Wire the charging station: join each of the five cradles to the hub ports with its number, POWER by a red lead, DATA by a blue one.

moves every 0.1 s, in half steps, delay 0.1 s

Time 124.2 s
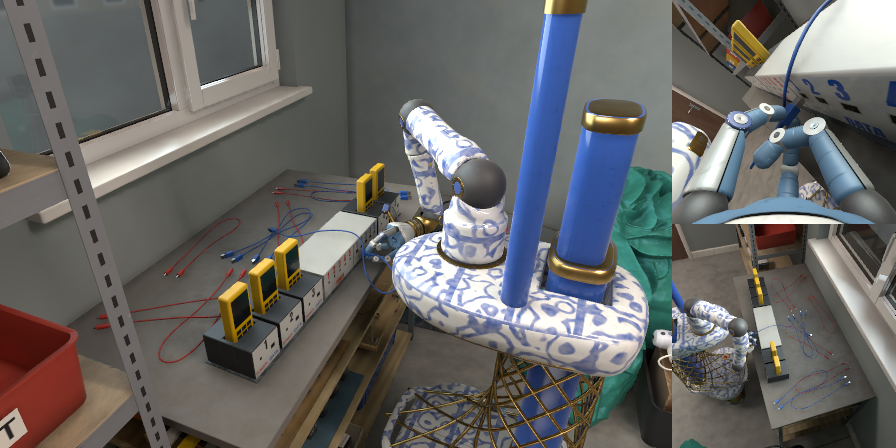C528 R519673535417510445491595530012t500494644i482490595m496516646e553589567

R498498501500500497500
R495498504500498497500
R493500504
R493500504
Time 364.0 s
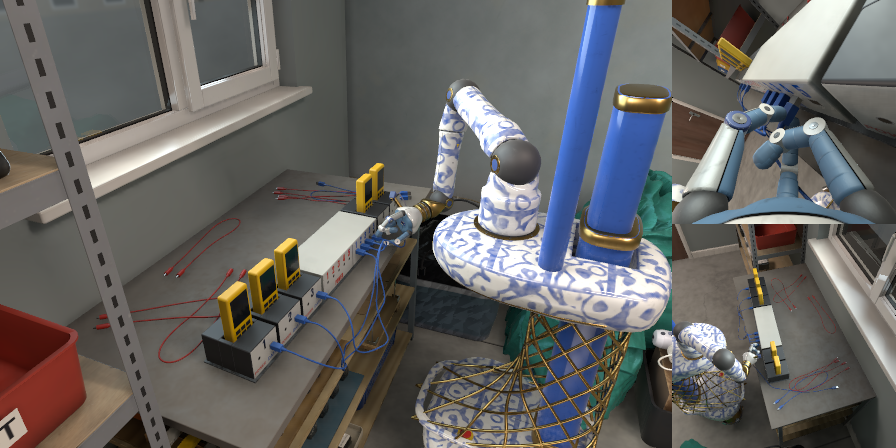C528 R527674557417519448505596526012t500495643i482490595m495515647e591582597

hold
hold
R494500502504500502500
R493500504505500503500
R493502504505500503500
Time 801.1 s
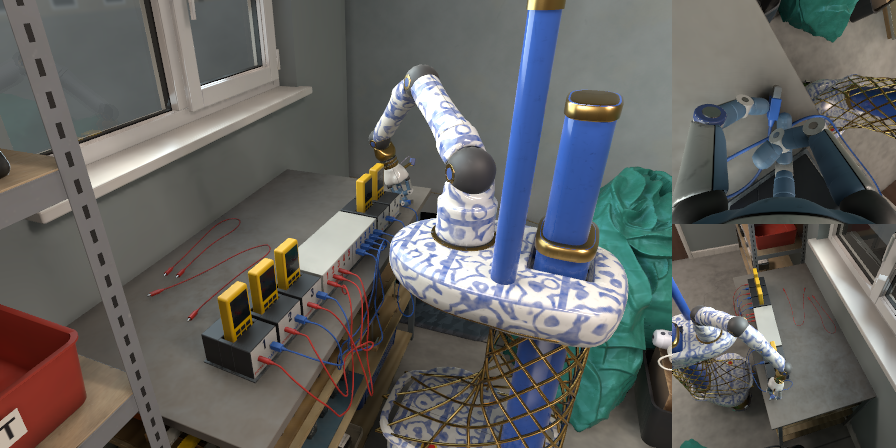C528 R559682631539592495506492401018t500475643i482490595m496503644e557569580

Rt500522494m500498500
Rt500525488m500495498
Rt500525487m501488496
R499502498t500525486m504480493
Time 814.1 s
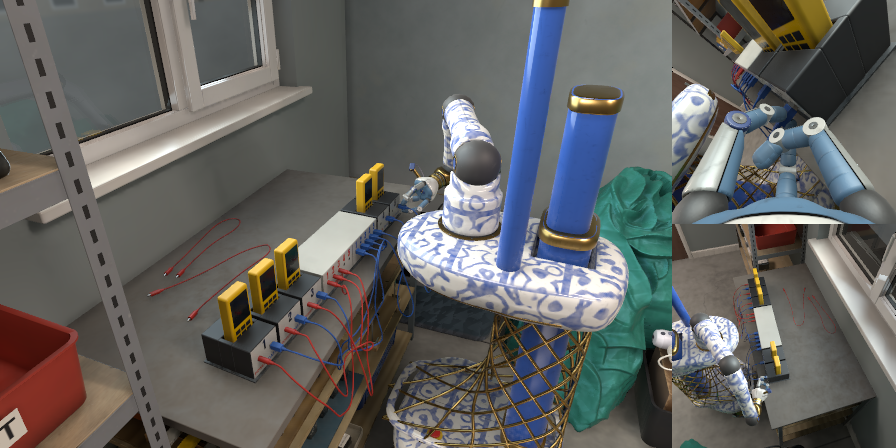C528 R553673609424525440498591541014t500495643i482490595m489515648e588592601

R487500503506502500500
R489502502503500500500
hold
hold
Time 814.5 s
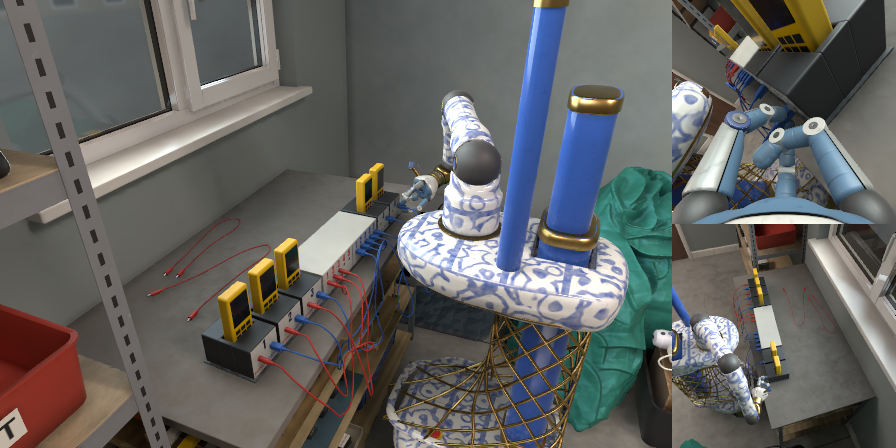C528 R552673610424527441498590543014t500495643i482490595m487514649e588591601

hold
hold
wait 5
R491500502503500500500
R490500503506500498500
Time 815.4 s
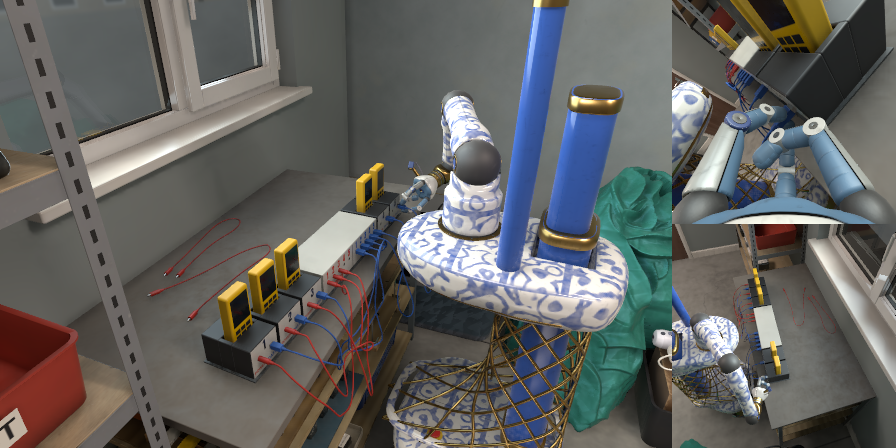C528 R552673610424527441498590544014t500495643i482490595m487514649e588591601

R488500505
R487500506
hold
hold
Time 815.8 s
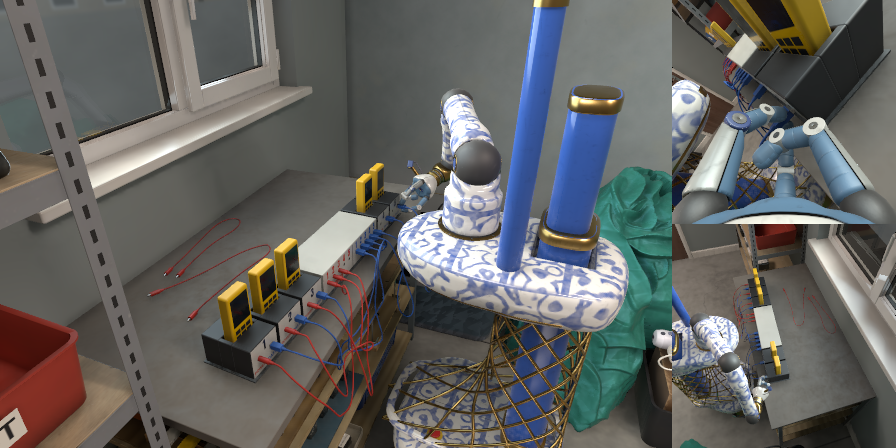C528 R552673610424529441499589545015t500495642i482490595m485513649e587590601

R490502501
hold
hold
hold
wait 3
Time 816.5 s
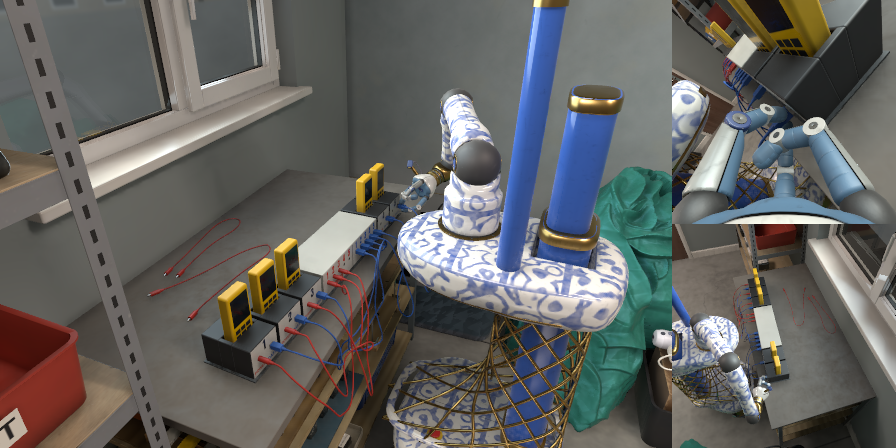C528 R552673610424529441499589545015t500495642i482490595m484513649e587590601

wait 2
R494502500492504494500
R499500498485506489500
R499500498488504492500
hold
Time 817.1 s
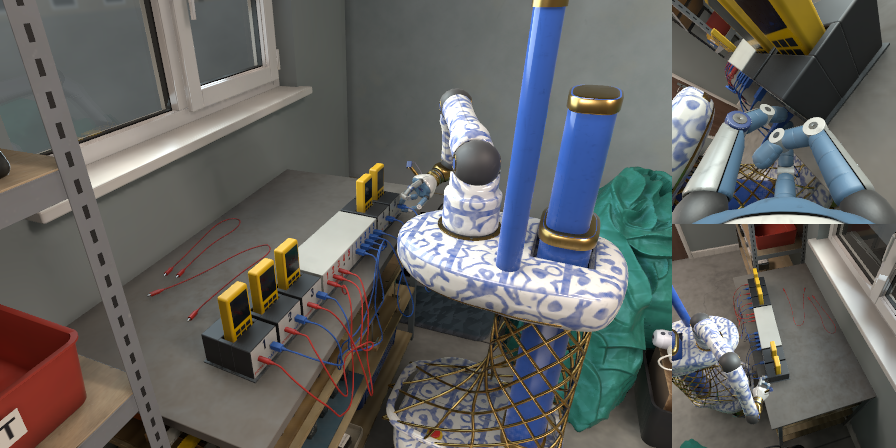C528 R552673610424529441504592539015t500496642i482490595m485514649e587590601

hold
Rt500490500m503495498
Rt500488500m492503500
Rt500487502m490501499
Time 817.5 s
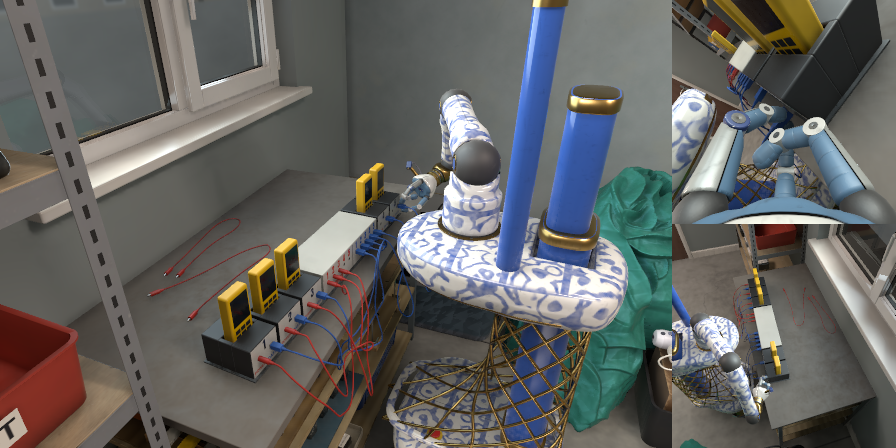C528 R552673610424528441505592539019t500490642i482490595m484514649e587590601

Rt500487500m489500498
Rt500487500m494500498
Rt500488499m500500499
Rt500494499m503500500
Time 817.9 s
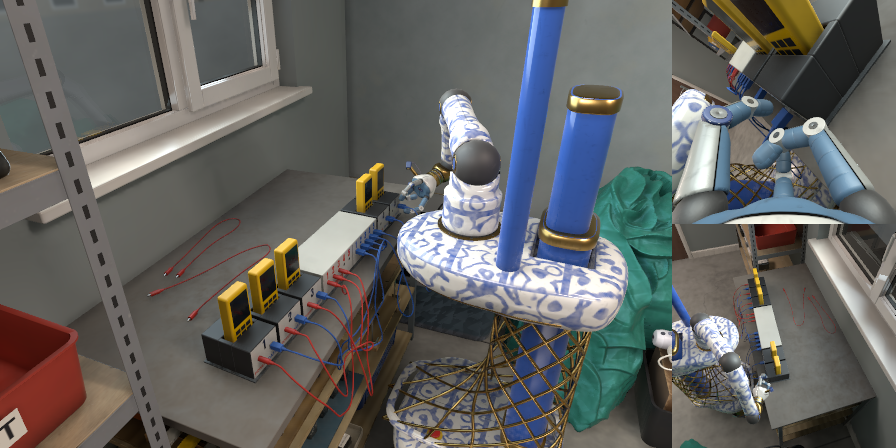C528 R551673610424528441505592538035t500473642i482490595m475514647e587590601

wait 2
Rm503498500
Rm504498499
Rm505497498
hold
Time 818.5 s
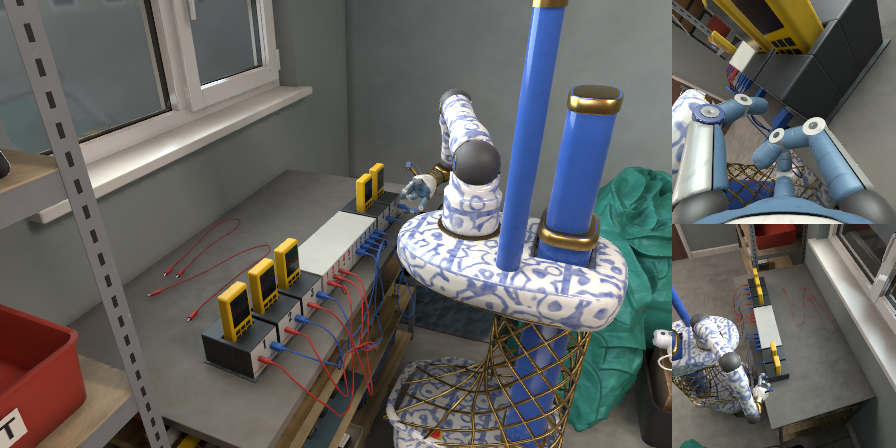C528 R552673610424528441505592538034t500472641i482490595m478514648e587590601

R503498500m503498498
R511498501497506500500m502498498
R518496500494514502500m500498499
R517498496491520502500m498498500
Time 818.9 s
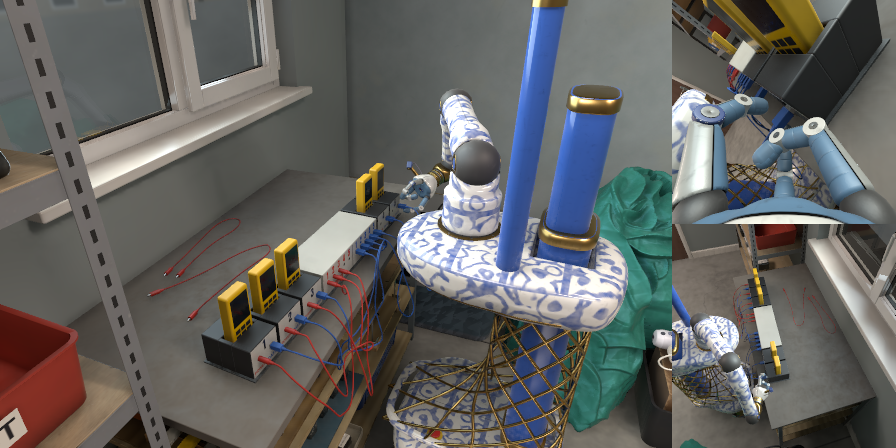C528 R553673610422527443506593537033t500472641i482490595m480514646e589590601

R512500492489524502500m496498501
R508502491489524502500
R505502490489520502500m498501502
R501502492491516502500m499502502
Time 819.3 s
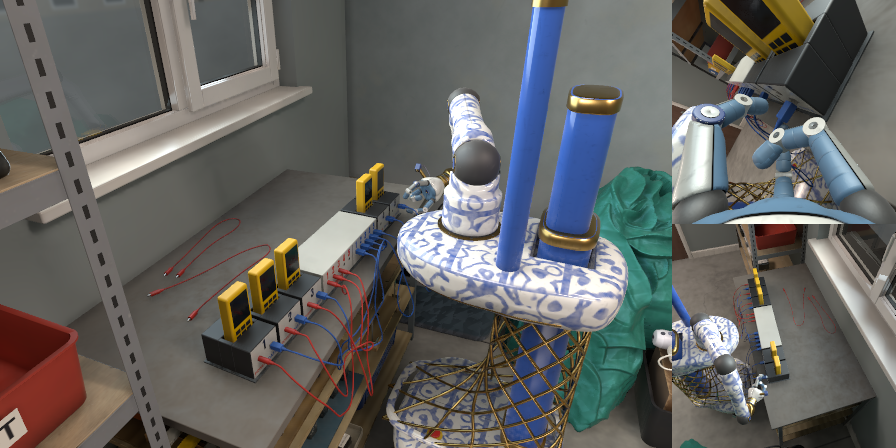C528 R555673609413522455510595528035t500472641i482490595m477512647e594589600

R496502493496512501500m501502501
R496502495497506500500t500501500m501500499
R495502497t500501499
hold
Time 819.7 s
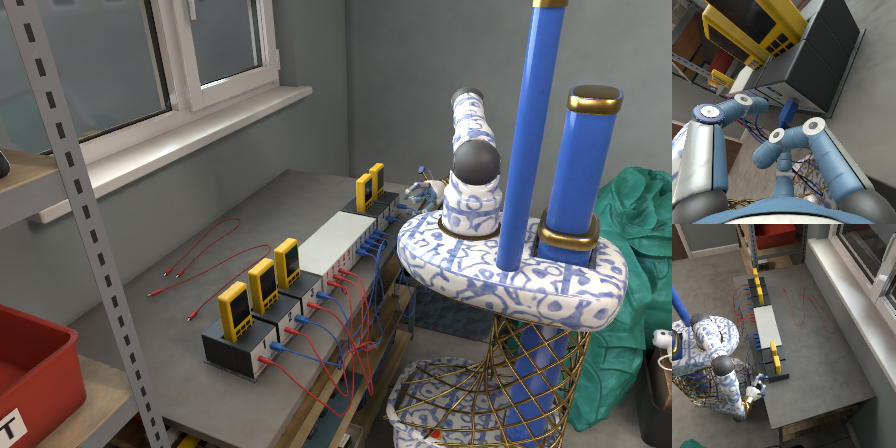C528 R554673608410520461511597524035t500472641i482490595m477514648e595589600

Rm500500499
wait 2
R498506501
R498514501
R498518501
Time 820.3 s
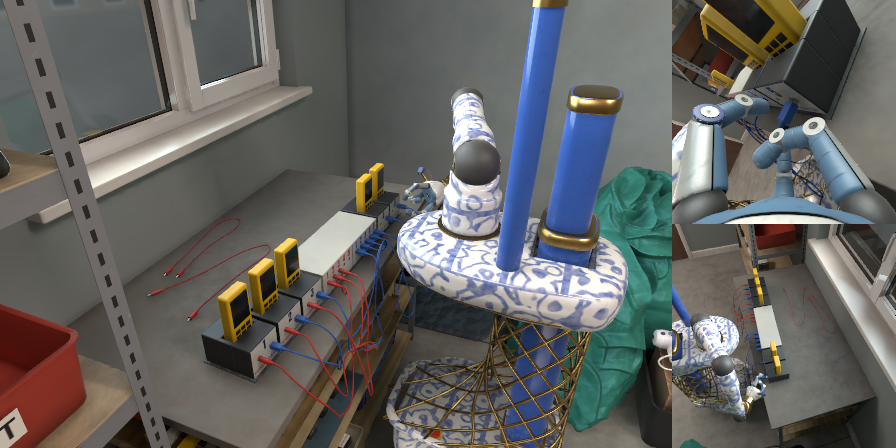C528 R554674608410520461511597524034t500473640i482490595m477513647e595590600

R498518501
hold
hold
hold
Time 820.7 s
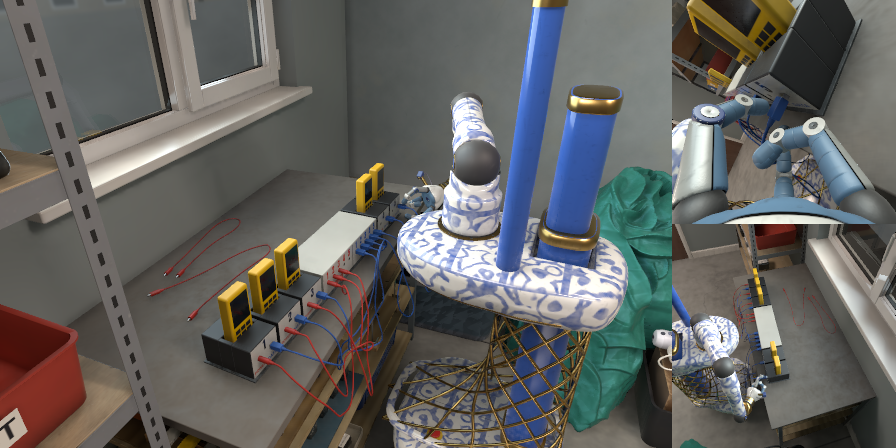C528 R554677608410520461511597524034t500473640i482490595m477513647e595592600

Rm508495500
Rm509495501
R500500500m509495501
Rm511494498
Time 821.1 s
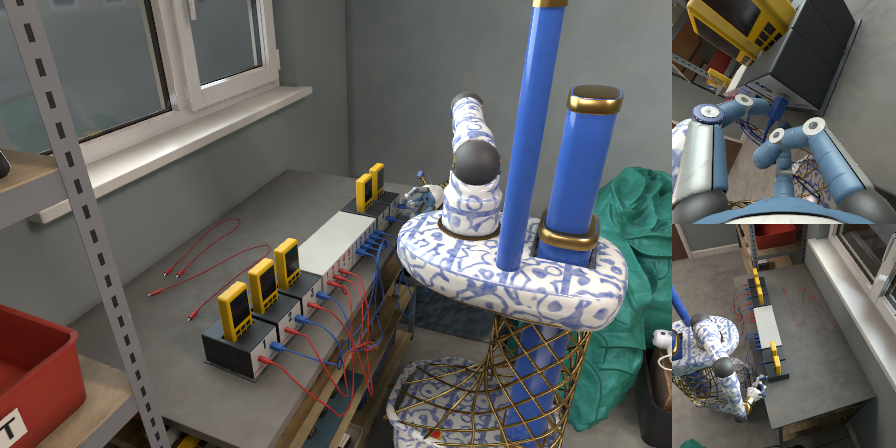C528 R554677608410520461511597524028t500473640i482490595m484509648e595592600

Rm512493497
Rm509494497
Rm505497498
hold
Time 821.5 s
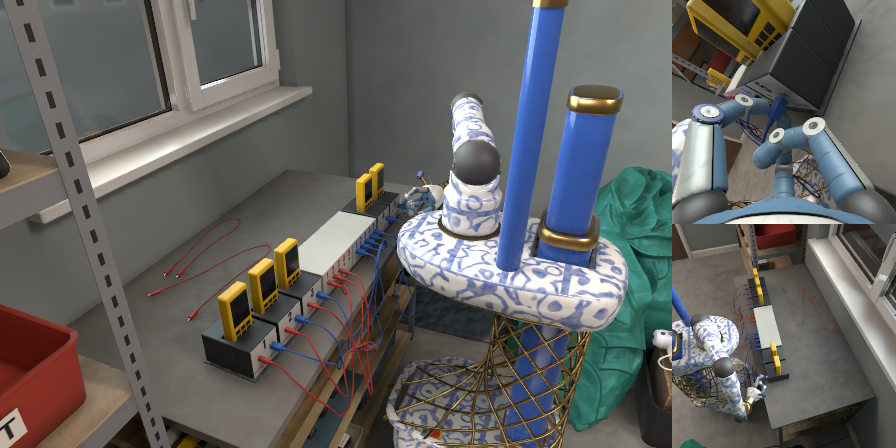C528 R554677608410520461511597524020t500473640i482490595m495503645e595592600

Rm502499499
Rm503498498
Rm504498498
Rm504497497
hold
Rm502497498
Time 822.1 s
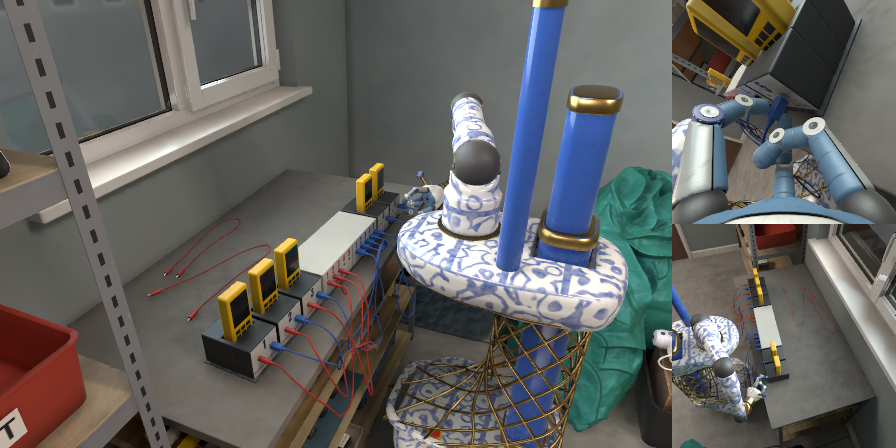C528 R554677608410520461511597524018t500473640i482490595m498502643e595592600

R500494500m500498499
R500488497m499499500
R500490497m498499501
Rm498496501
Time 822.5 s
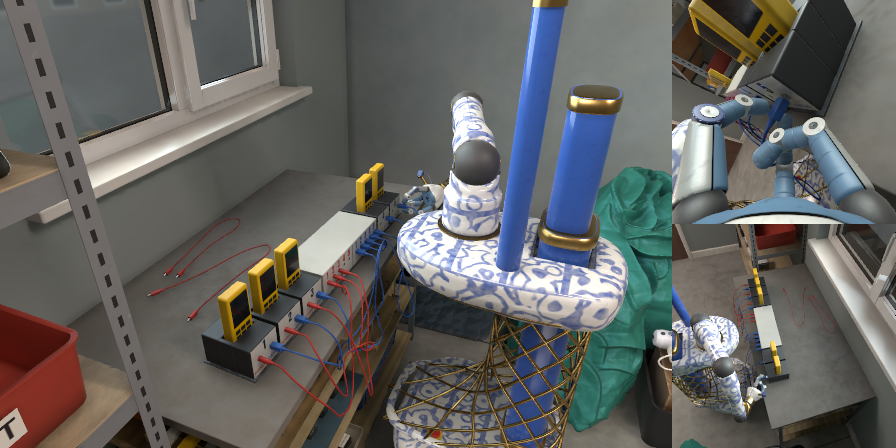C528 R554676608410520461511596524020t500473640i482490595m497505644e595591600

Rm498492500
R499498498m498489499
Rm499487497
Rm500486495
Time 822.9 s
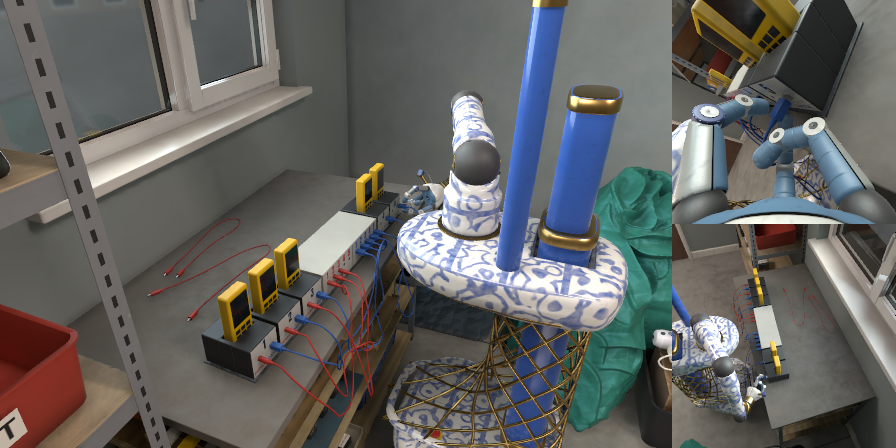C528 R554676608410520461511597524020t500473640i482490595m495504646e595591600

Rm501486494
R499496498t500511499m500493497
Rt500515502m501496498
Rt500515501m502496497
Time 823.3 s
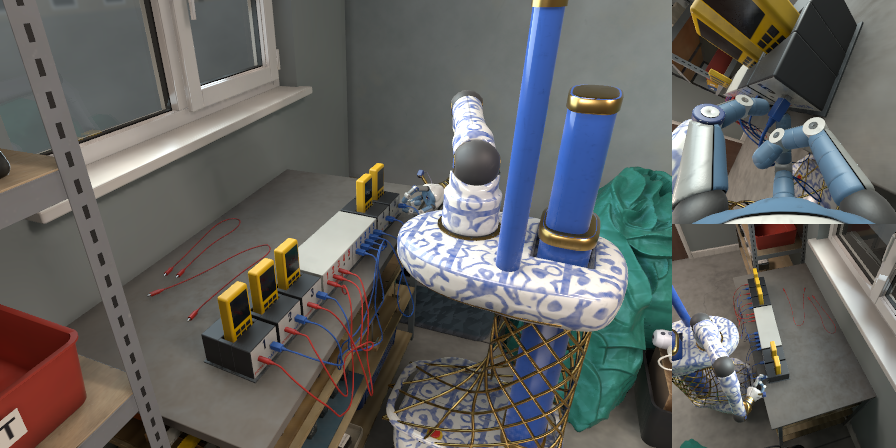C528 R554676608410520461511597524017t500478640i482490595m495503645e595591600

Rt500516499m504494497
Rt500520494m506490495
Rt500524488m508486493
Rt500525486m509479490
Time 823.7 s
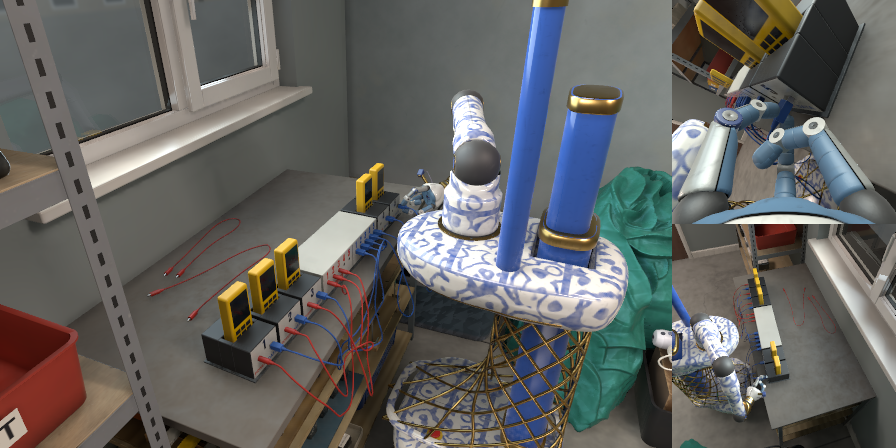C528 R554675608410519461510597524013t500488644i482490595m495510646e595591600

Rt500525486m510478488
Rt500524486
hold
hold
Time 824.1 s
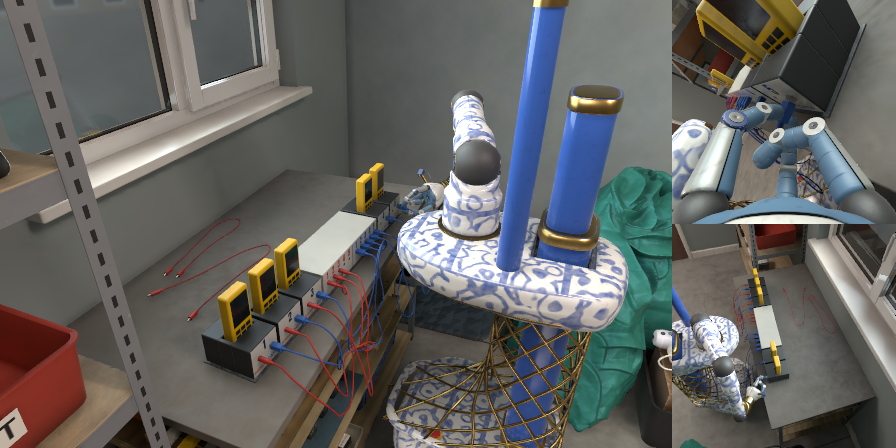C528 R554675608410519461510597524013t500492644i482490595m496513647e595591600

hold
R498500501
R497496500
R497494500
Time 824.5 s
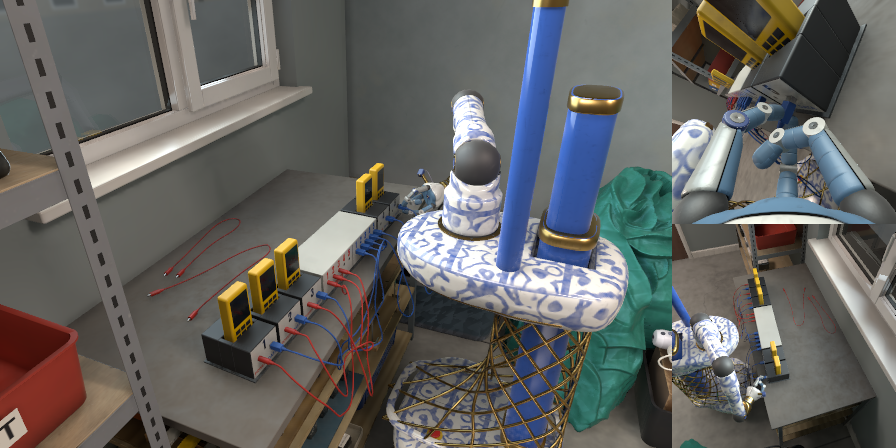C528 R554674607410519461510597524013t500493643i482490595m496514647e595590600

R497494500
hold
R498498501
hold
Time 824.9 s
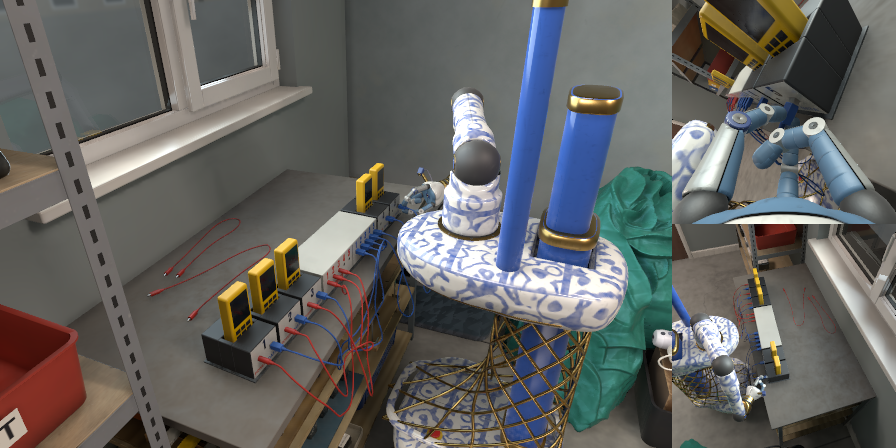C528 R554674607410520461511597524012t500495643i482490595m495516647e595589600

hold
hold
hold
R497500503503500503500
R495500504505500503500
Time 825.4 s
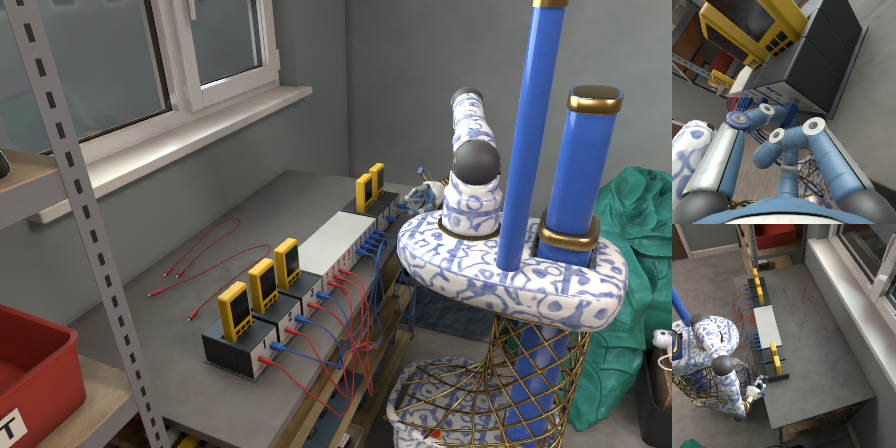C528 R554674607410519461510596524012t500495643i482490595m495516647e595589600

R494500505505500503500
R492500507507500505500
R492502507507500505500
R490502506505500503500
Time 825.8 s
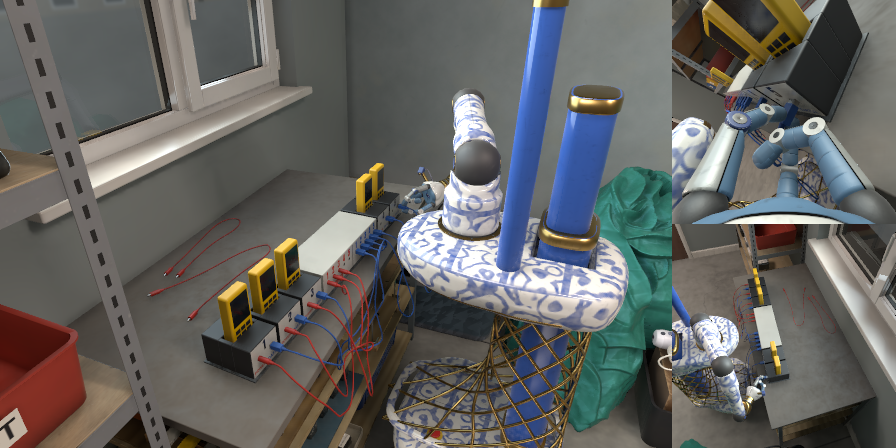C528 R554674608410518461507596528013t500495643i482490595m494516647e596590600

R490500506505500503500
R490500506
hold
R490500503501500502500
hold
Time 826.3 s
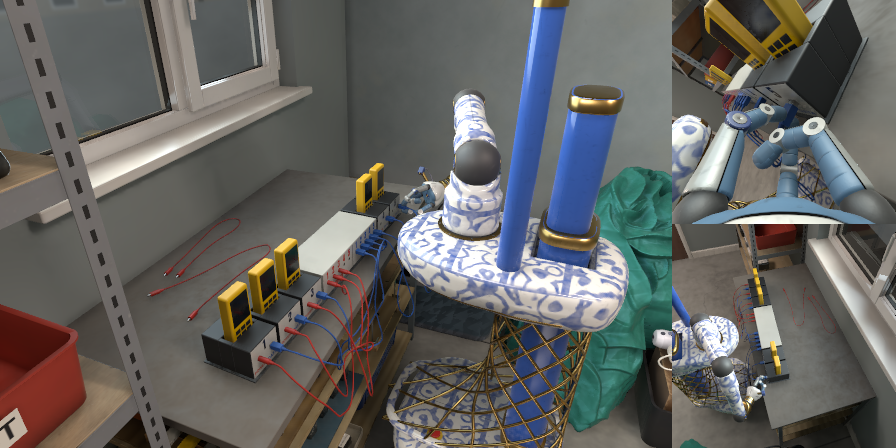C528 R554674608410518461506595530013t500495643i482490595m494515647e596590600

hold
hold
hold
R490500506
R488500508500502503500
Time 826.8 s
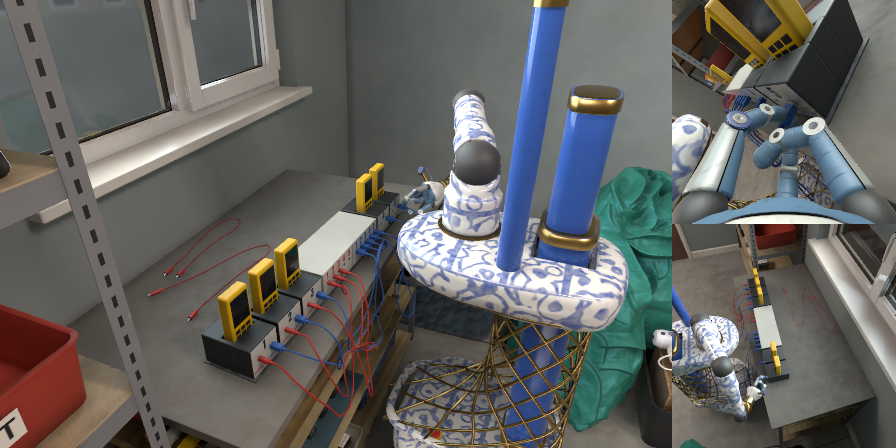C528 R553674608410518461505595531013t500495643i482490595m493515647e596590600

hold
R487500506501500502500
hold
hold
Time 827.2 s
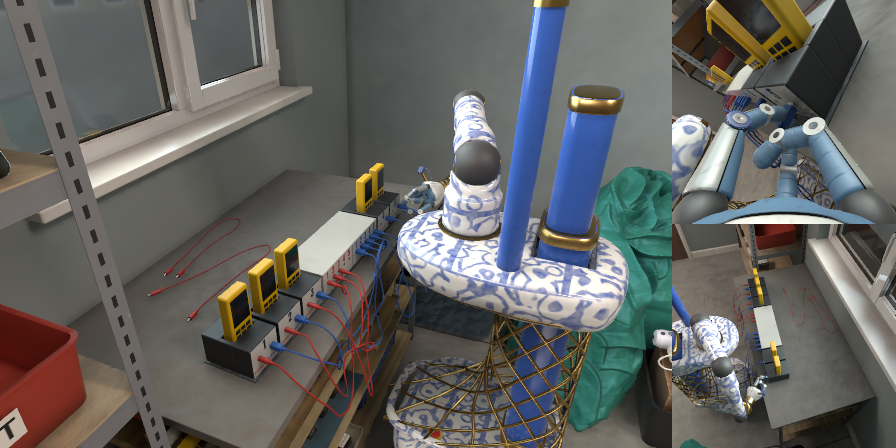C528 R553673608410517460504595531013t500495643i482490595m492515647e596591600

R490500503501502502500
hold
hold
hold
R488500505507500496500
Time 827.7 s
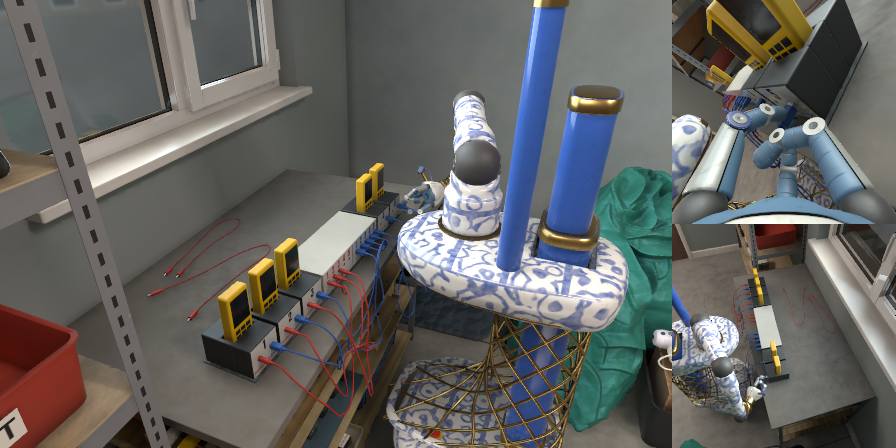C528 R553673608410517461504595531013t500495643i482490595m492515647e596591600

R487498506513500494500
R487498506510502497500
R487500506
hold
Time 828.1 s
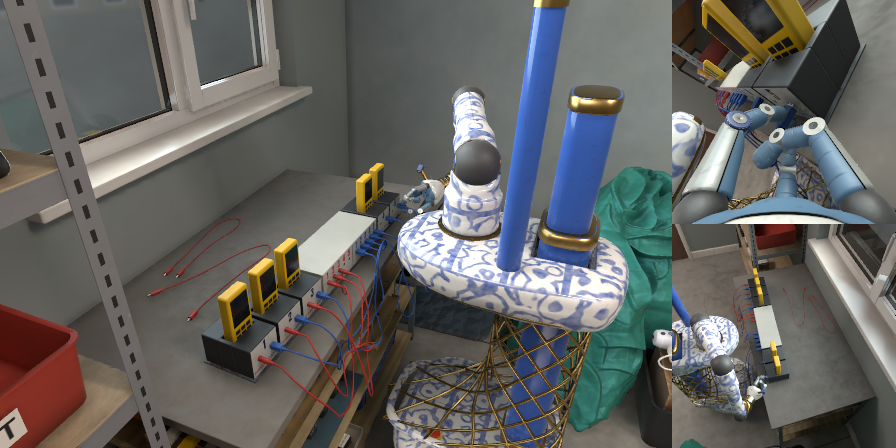C528 R553673609410522462507593537013t500495643i482490595m490514648e595587599

hold
hold
R488502508500500503500
R487502509498500504500
hold
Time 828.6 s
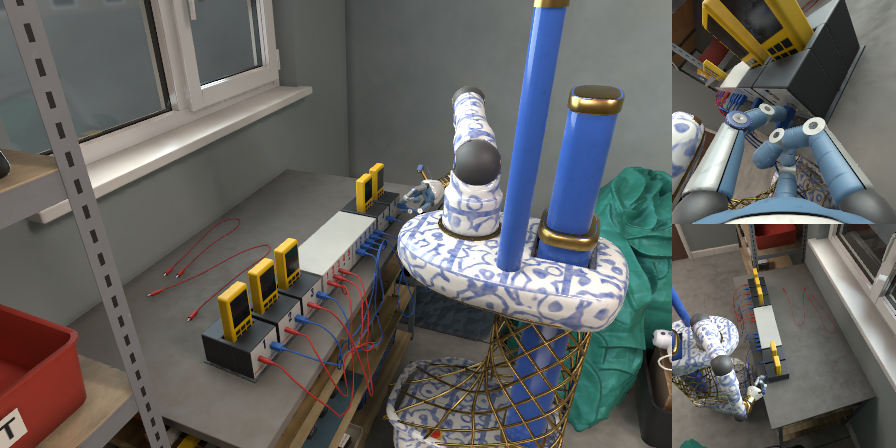C528 R553673609410520461505593536013t500495643i482490595m489514648e595589599

R487502506501502502500
R491502502507502499500
R491502502510502497500
R490502503498500501500
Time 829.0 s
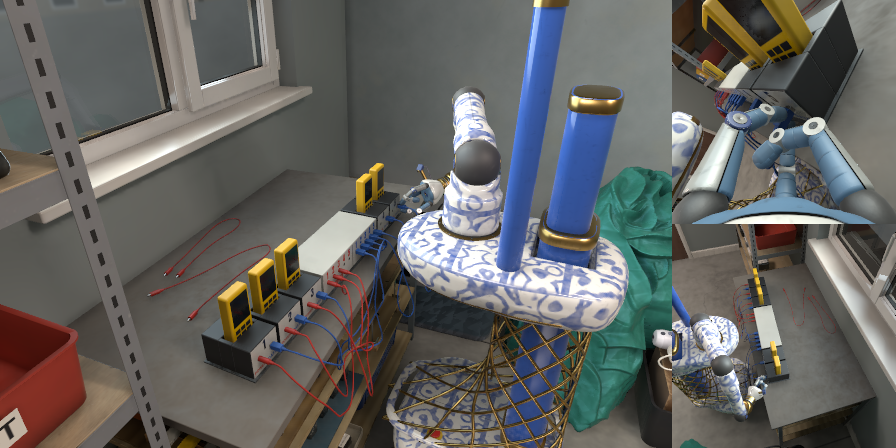C528 R552673609410522462506592539014t500495643i482490595m488514649e595587599

R491502505485500507500
R491502505491500505500
R491502502503502497500
R491502502507502496500
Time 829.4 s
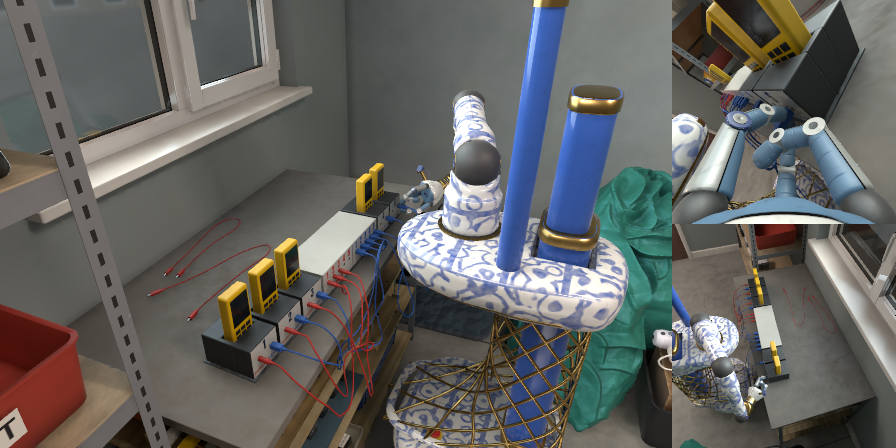C528 R552673610410518461504594535013t500495643i482490595m488514649e596590600

hold
hold
R490502503499500498500
R488502505
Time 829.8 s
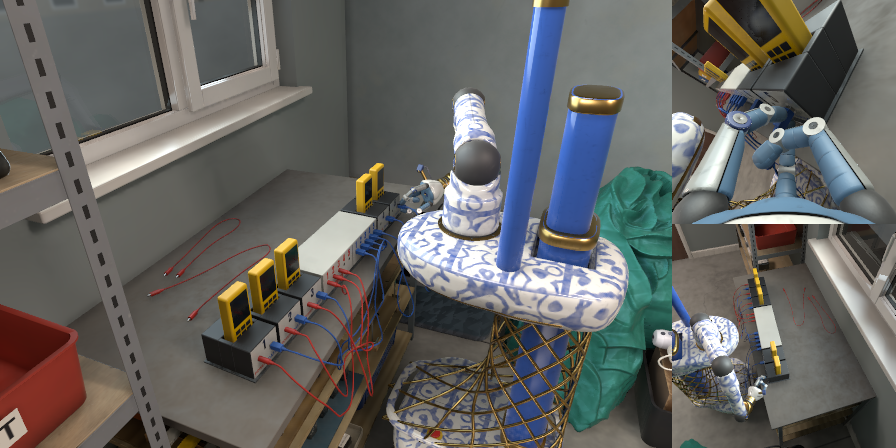C528 R552673610410519461505593536014t500495643i482490595m488514649e596589600

R487502506497502500500
R485502507
hold
hold
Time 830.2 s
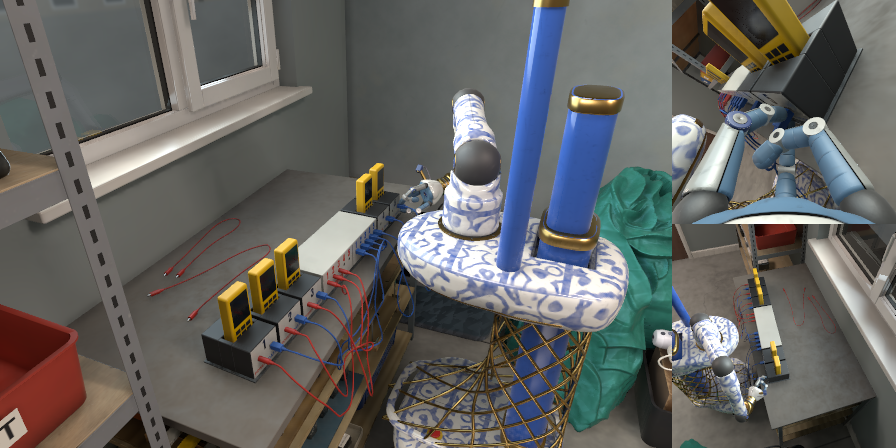C528 R552673610410519461505594535014t500495643i482490595m488514649e595590600

hold
hold
R490502503
R488502505
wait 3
R490500503499502498500
R494500502491504492500
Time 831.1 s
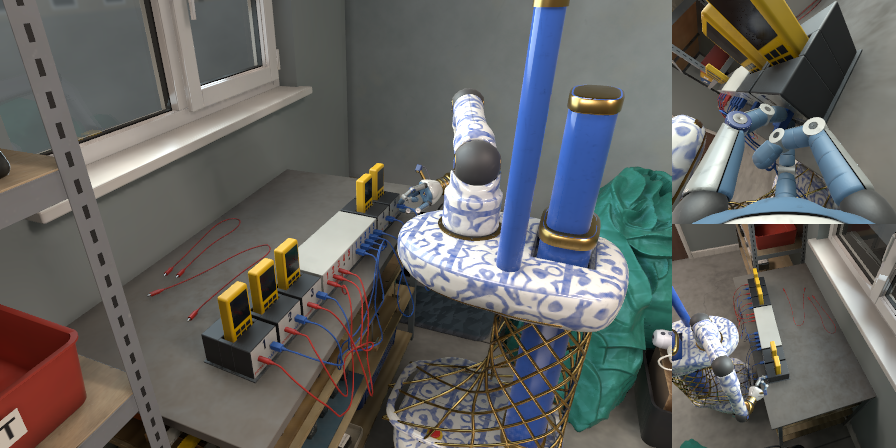C528 R551673610410519461505594534014t500495643i482490595m488514649e595589600

R500498500484504487500
R500498500488504489500
hold
hold
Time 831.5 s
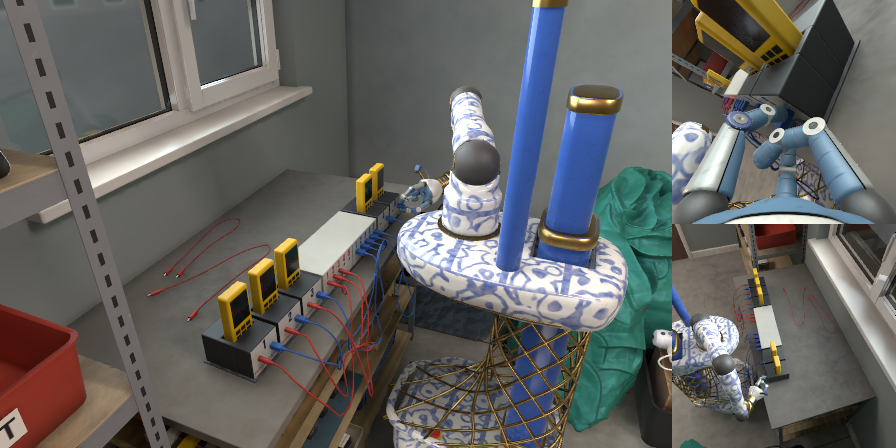C528 R551673610410522462512596527013t500496642i482490595m489515649e594587600

Rt500490502m502493498
Rt500488499m493504500
Rt500487501m490502499
R500498500t500487501m488498499
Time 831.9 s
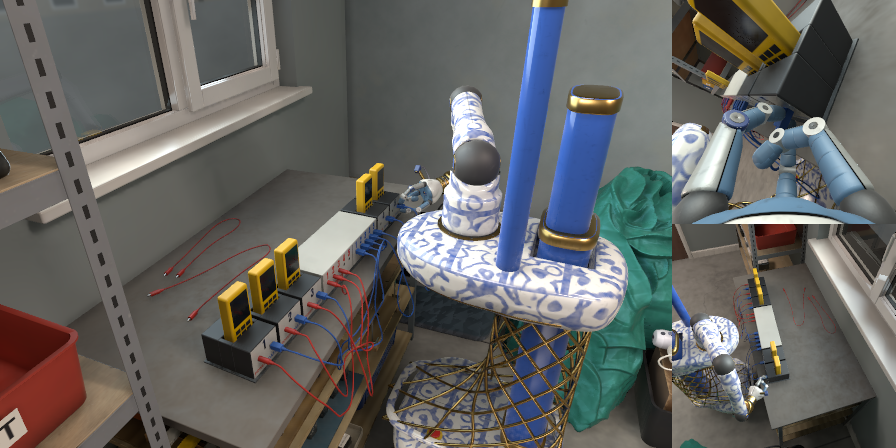C528 R551673610410522462512596527021t500487642i482490595m486517648e594587600

Rt500487500m490496499
Rt500485501m499497500
Rt500484501m506497500
Rt500486501m512497500
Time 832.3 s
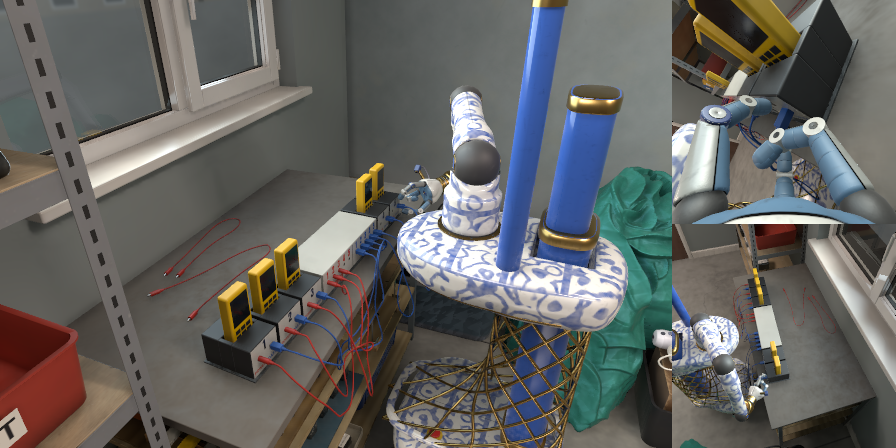C528 R552673610410522462512596527036t500471643i482490595m477515648e594587600

Rt500491500m513498499
Rm514497498
Rt500499499m512495496
Rm506493496
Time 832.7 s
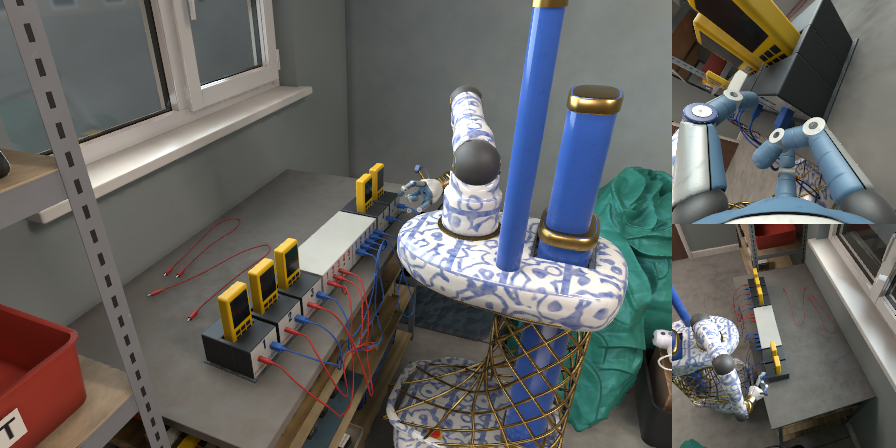C528 R552673610410522462512596527039t500459644i482490595m488516649e594588599

Rm497493497
R503498500m489493499
R517494504m485493499
R533488508m485492498
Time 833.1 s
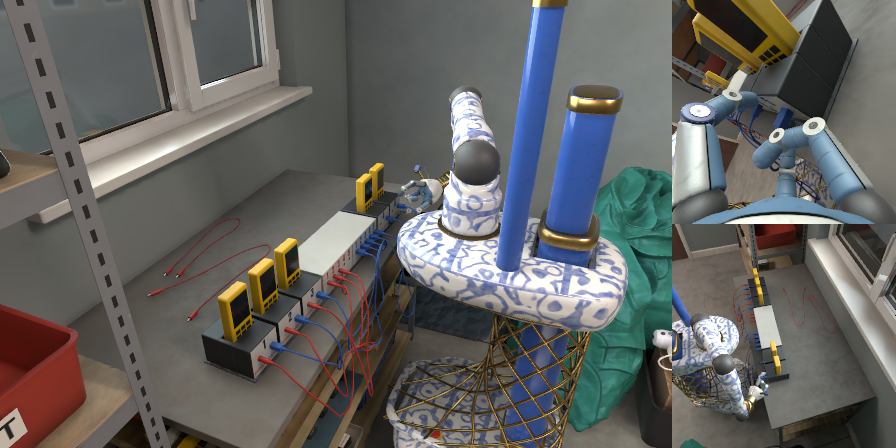C528 R552673611410522462512596527040t500460643i482490595m483515648e594588599

R550482512m491492498
R564478516m502494498
R582474525t500501499m507500500
R593466531t500502499m508504501
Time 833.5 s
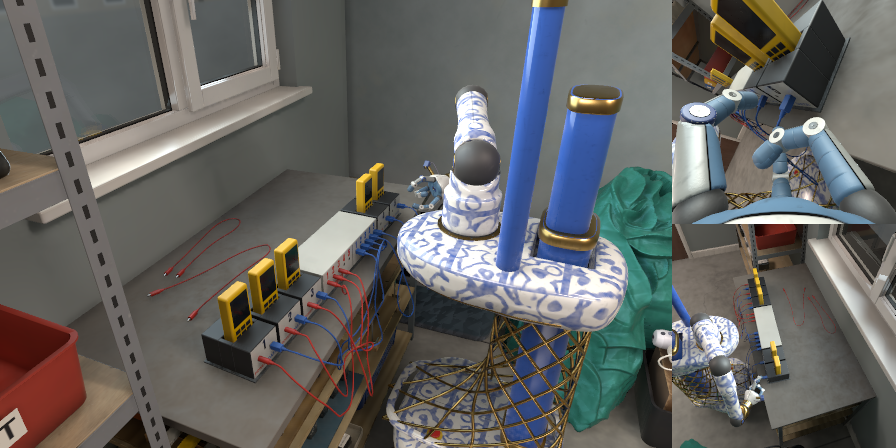C528 R564669614410522462513596527044t500459643i482490595m473507646e601587598

R586448532t500503499e565496481
R572432528t500503499e576482472
R551432519t500502499e556474473
R529446512e525476483
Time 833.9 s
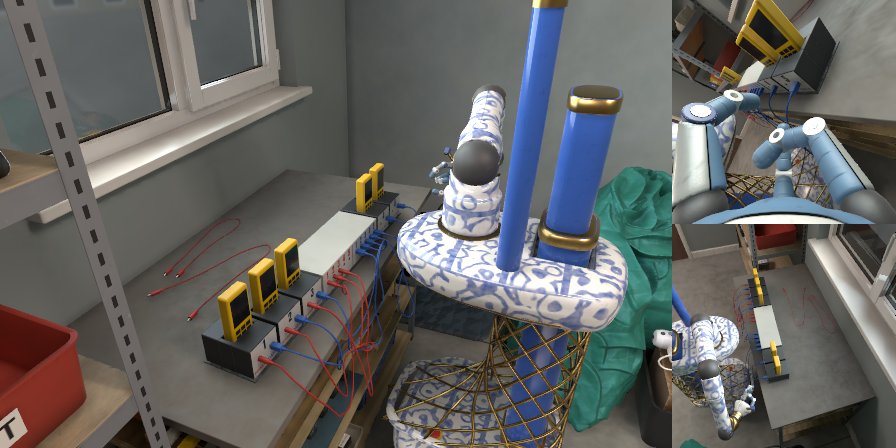C528 R582657620410522462513596526039t500463642i482490595m480511647e614584593

R511470506e509490495
R504490502
hold
hold
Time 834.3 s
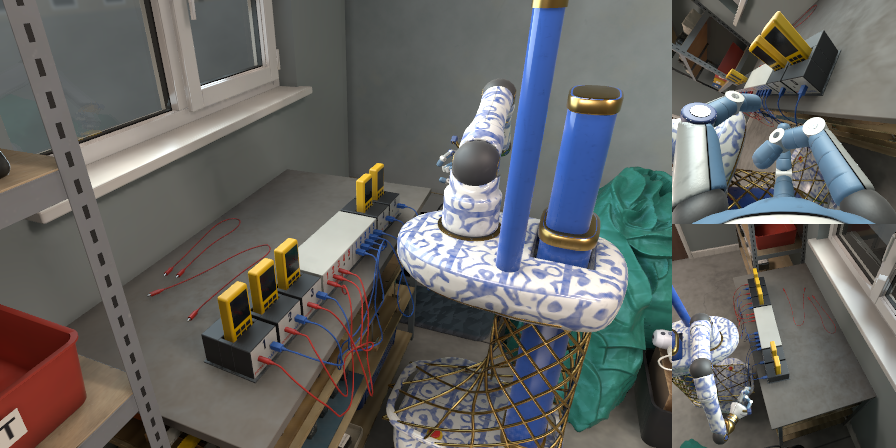C528 R584651621410522462513596526038t500463641i482490595m480511647e615582592

R477490491504492499500
R452480478510484494500
R426468466518476490500
R409458459522470489500
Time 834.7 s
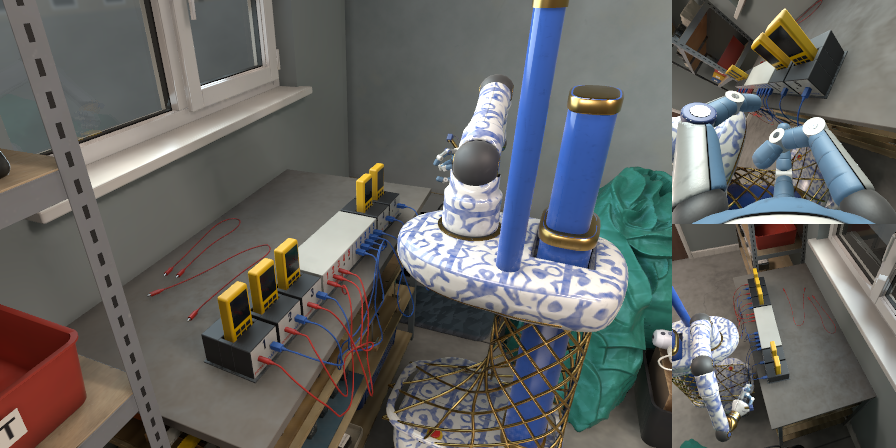C528 R577649618414527457513594532038t500463641i482490595m480512647e608573591

R397454454525466489500
R392454451526464491500
R390454449528462492500
R390454449529462494500
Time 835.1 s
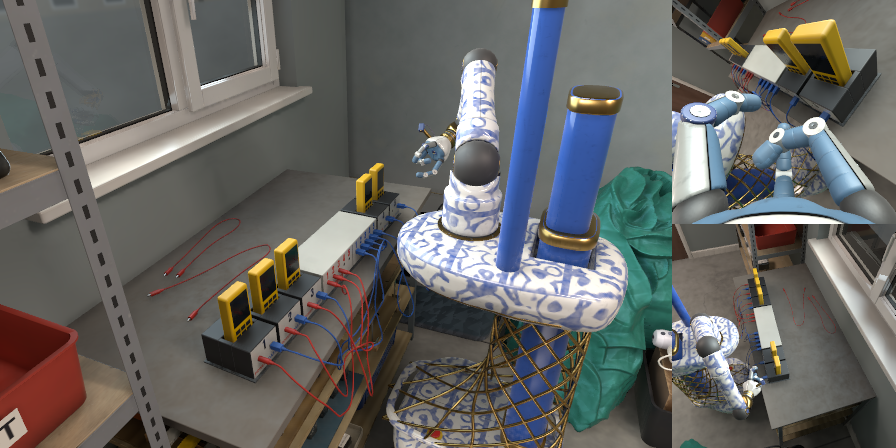C528 R555640607430543443509585552038t500463641i482490595m480512647e591554585

R389458448530464495500
R389462448530464498500
R388468449530464501500
R385476449530464504500
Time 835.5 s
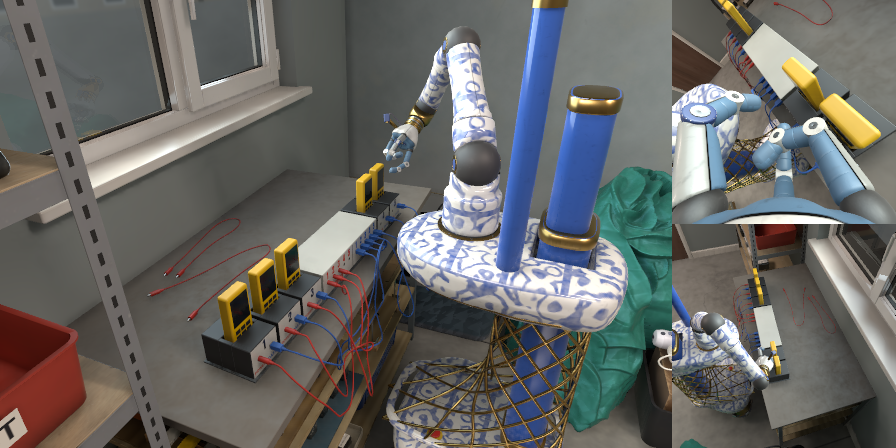C528 R532631596448558438494570571038t500463641i482490595m480512647e577542574

R385488446529462506500
R385500446529462509500
R388514449526464512500
R389524448526464515500
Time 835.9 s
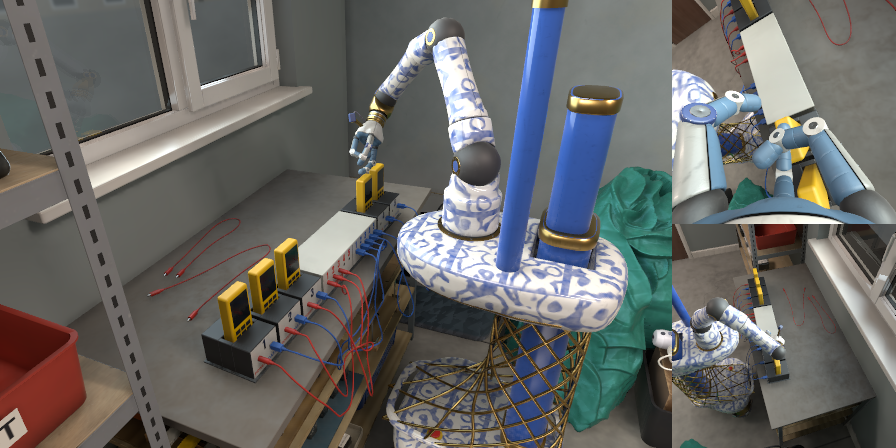C528 R507630585463570439469553579038t500463641i482490595m480512647e564539568

R392536448524466516500
R395542448523466517500
R396548450521466519500
R396550450521466519500e441538511
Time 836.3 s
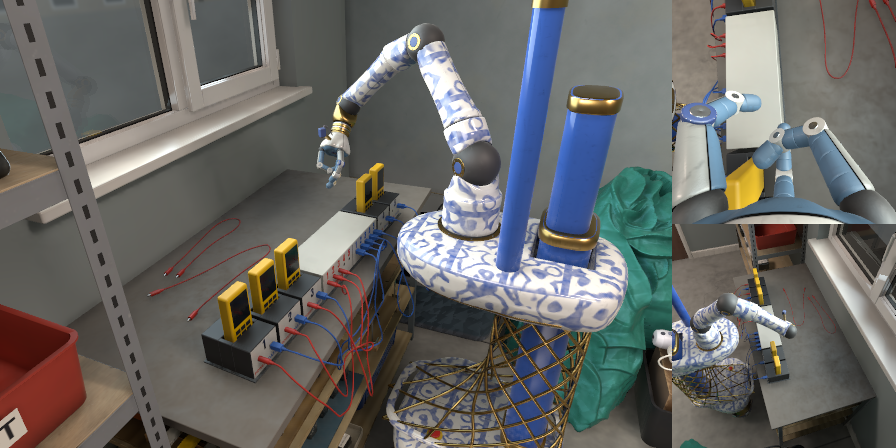C528 R484639574471577443442534574038t500463641i482490595m480512647e551545569

R399552450520466520500e440544510
R399554450517466523500
R400556451515466524500
R400556451514466525500
